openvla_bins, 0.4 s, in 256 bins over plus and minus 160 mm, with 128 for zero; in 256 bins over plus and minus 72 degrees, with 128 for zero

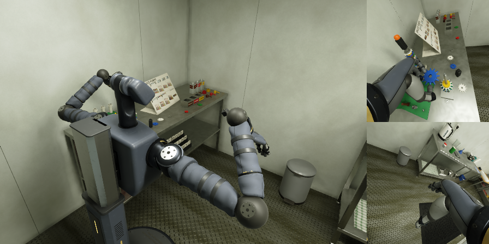R 279 135 904, -2 89 46, 93 -15 34, 96, tips 15 -12 123, 21 106 124, 4 106 125, -13 107 122, -28 104 102. L -414 -174 1502, 30 87 39, -13 45 -88, 23, tips 17 -20 107, 16 -74 107, 6 -44 71, -10 -41 63, -21 -40 57. Base. Camera 1613, 2 -89 -46

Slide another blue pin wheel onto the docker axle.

128 128 128 128 128 128 255 128 128 128 128 128 128 128 128 128 128 128 128 128 128 128 136 129 127 128 131 130 24 128 128 128 128 128 128 128 128 127 128 128 127 128 128 127 128 128 128
